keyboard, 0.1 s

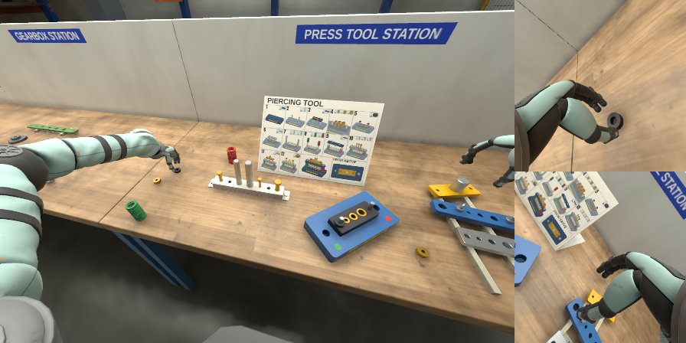R 512 297 305, -1 100 0, -2 0 100, 64, tips 13 1 104, 20 78 105, 6 78 105. L -359 484 570, 0 100 0, 6 0 -100, 38, tips 13 -14 105, 20 -65 106, 6 -64 105. Base. Camera 518, -2 68 73, 100 3 0

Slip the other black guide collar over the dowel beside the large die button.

L> f6
